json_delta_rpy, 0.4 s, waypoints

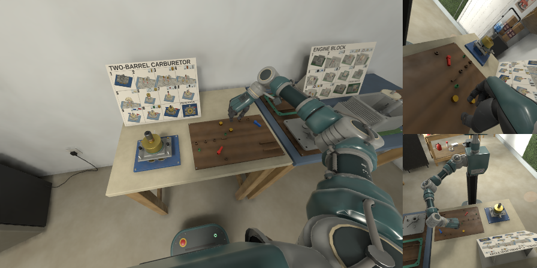R 561 -266 65, 8 3 -100, -18 98 1, 13, tips 15 27 124, 15 68 126, 6 43 74, -10 41 66, -21 39 60. Base. Head -10 52. Camera 128 -18 548, 60 -10 -79, -17 -98 0

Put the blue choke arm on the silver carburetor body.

{"arm": {"position": {"x": 8.6, "y": -119.2, "z": -17.9}, "rotation": {"roll": -0.7, "pitch": -0.8, "yaw": 2.8}, "thumb": {"thumb_x": -0.1, "thumb_y": 0.1, "thumb_z": 0.0}, "index": {"index_x": -0.2, "index_y": -0.1, "index_z": 0.0}, "middle": {"middle_x": -0.1, "middle_y": 0.0, "middle_z": 0.1}, "ring": {"ring_x": 0.0, "ring_y": 0.0, "ring_z": 0.1}, "little": {"little_x": -0.1, "little_y": 0.3, "little_z": -0.4}}}
